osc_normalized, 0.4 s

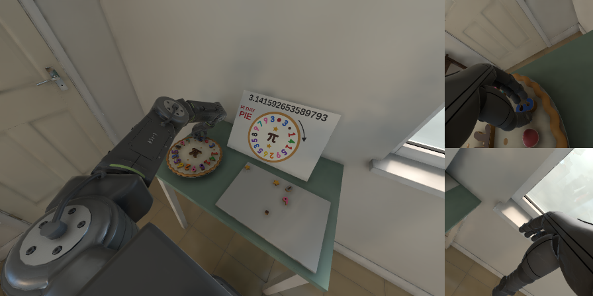R 522 -318 328, 0 0 -100, 100 0 0, 81, tips 13 -10 103, 18 89 104, 3 90 105, -11 90 102, -24 88 86. L 575 498 57, 0 1 -100, 37 -93 -1, 19, tips 12 -24 105, 20 -54 105, 6 -56 105, -8 -35 50, -18 -34 45. Base. Camera 122 47 587, 59 41 -69, 57 -82 0

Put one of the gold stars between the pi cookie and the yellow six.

[0.000, 0.000, 0.000, 0.000, 0.000, 0.000, -1.00, 0.000, 0.000, 0.000, 0.000, 0.000, 0.000, 0.000, 0.000, 0.000, 0.000, 0.000, 0.000, 0.000, 0.000, 0.000, 0.000, 0.002, 0.138, 0.000, 0.000, 0.000, 0.44, 0.000, 0.009, 0.000, 0.000, -0.007, 0.000, 0.000, 0.000, 0.000, 0.000, 0.001, 0.014, 0.001, 0.007, 0.022, 0.000, 0.000, 0.000]
